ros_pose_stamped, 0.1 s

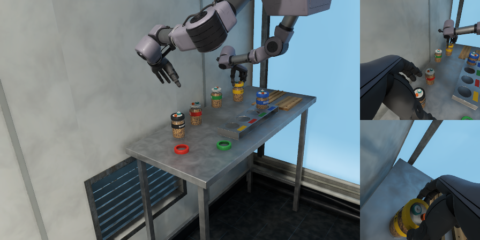R 467 -334 119, 1 0 -100, -18 -98 0, 61, tips 14 10 124, 24 85 125, 5 86 125, -12 43 56, -28 41 51. L 351 331 322, -30 -40 -87, -77 64 -2, 86, tips 16 3 124, 25 -97 126, 5 -97 126, -15 -97 122, -38 -96 106. Base. Camera -513 1259 687, 63 -67 -39, -75 -66 -7
right_pose: {position: {x: 0.4671, y: -0.3341, z: 0.1189}, orientation: {x: -0.996, y: 0.088, z: -0.003, w: 0.001}}
right_gripper: {position: 0.0611}
right_thumb: {thumb_x: 0.0136, thumb_y: 0.0098, thumb_z: 0.1243}
right_index: {index_x: 0.0240, index_y: 0.0852, index_z: 0.1252}
right_middle: {middle_x: 0.0050, middle_y: 0.0865, middle_z: 0.1248}
right_ring: {ring_x: -0.0117, ring_y: 0.0425, ring_z: 0.0562}
right_little: {little_x: -0.0278, little_y: 0.0406, little_z: 0.0508}
left_pose: {position: {x: 0.3513, y: 0.3311, z: 0.3220}, orientation: {x: 0.409, y: -0.875, z: 0.119, w: 0.229}}
left_gripper: {position: 0.0858}
left_thumb: {thumb_x: 0.0155, thumb_y: 0.0035, thumb_z: 0.1243}
left_index: {index_x: 0.0251, index_y: -0.0975, index_z: 0.1258}
left_middle: {middle_x: 0.0050, middle_y: -0.0971, middle_z: 0.1257}
left_ring: {ring_x: -0.0153, ring_y: -0.0970, ring_z: 0.1218}
left_little: {little_x: -0.0383, little_y: -0.0956, little_z: 0.1065}
base: {forward: 0.0000, left: 0.0000, turn_left: 0.000}

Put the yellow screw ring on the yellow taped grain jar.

right_pose: {position: {x: 0.4662, y: -0.3337, z: 0.1179}, orientation: {x: -0.996, y: 0.089, z: -0.004, w: 0.001}}
right_gripper: {position: 0.0648}
right_thumb: {thumb_x: 0.0137, thumb_y: 0.0066, thumb_z: 0.1242}
right_index: {index_x: 0.0240, index_y: 0.0890, index_z: 0.1252}
right_middle: {middle_x: 0.0050, middle_y: 0.0902, middle_z: 0.1246}
right_ring: {ring_x: -0.0116, ring_y: 0.0421, ring_z: 0.0564}
right_little: {little_x: -0.0277, little_y: 0.0407, little_z: 0.0508}
left_pose: {position: {x: 0.3511, y: 0.3314, z: 0.3218}, orientation: {x: 0.409, y: -0.875, z: 0.119, w: 0.229}}
left_gripper: {position: 0.0862}
left_thumb: {thumb_x: 0.0154, thumb_y: 0.0035, thumb_z: 0.1243}
left_index: {index_x: 0.0251, index_y: -0.0981, index_z: 0.1257}
left_middle: {middle_x: 0.0050, middle_y: -0.0973, middle_z: 0.1257}
left_ring: {ring_x: -0.0152, ring_y: -0.0972, ring_z: 0.1217}
left_little: {little_x: -0.0381, little_y: -0.0949, little_z: 0.1066}
base: {forward: 0.0000, left: 0.0001, turn_left: 0.000}
